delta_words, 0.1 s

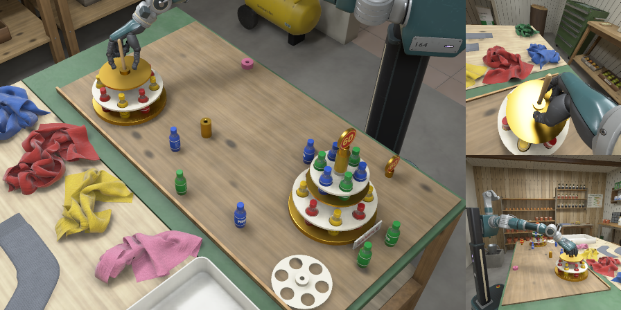R -324 1045 1319, -2 91 -42, -100 0 5, 29, tips 15 16 124, 15 78 126, 6 44 73, -10 40 64, -22 40 58. Base. Camera 1193, 0 74 67, 100 0 0

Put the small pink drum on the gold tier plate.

R right 11 up 14 away 20t500500500i500500500m500500500r500500501l500499501 B500500500
